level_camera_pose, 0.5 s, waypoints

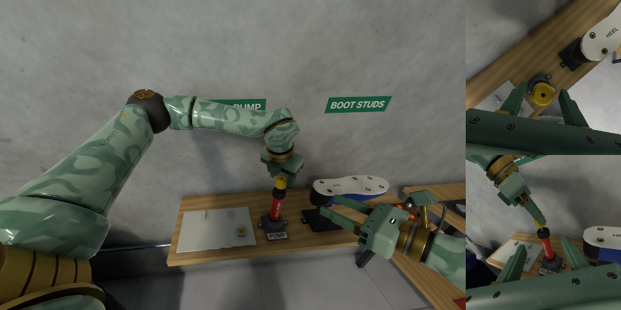R 254 314 273, -56 23 79, 82 0 58, 60. L 160 323 394, 26 93 26, 70 1 -72, 56. Head 35 31. Camera 563, 0 51 86, 100 0 0
R564578318444523579582500558060 L540581349526593526570501428056 E500500

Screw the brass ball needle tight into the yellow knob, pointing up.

L528575345523595523596481481056
